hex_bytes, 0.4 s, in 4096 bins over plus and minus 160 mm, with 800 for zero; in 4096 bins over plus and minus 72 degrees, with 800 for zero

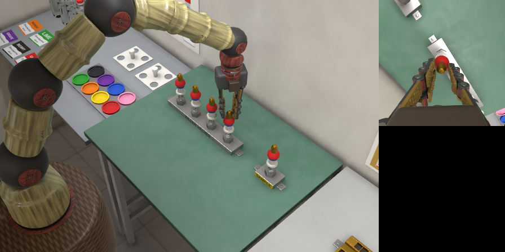R 102 1042 1050, 0 100 0, -98 0 -17, 28. Base. Camera 1203, -2 73 69, 100 3 0

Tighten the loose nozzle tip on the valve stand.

80D8048058008012AECA5800800800
